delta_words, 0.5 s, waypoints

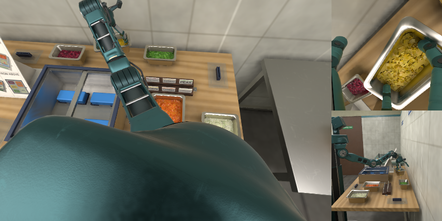R -267 487 619, -7 95 31, 22 32 -92, 136, tips 0 -84 153, 62 36 156, -63 37 156. Base. Camera 644, 0 91 41, 100 0 0

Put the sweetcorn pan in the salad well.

R left 80 up 60 near 65 tipnear 1 cw 5 open 12t500500500i545526470m457525470 B500500500
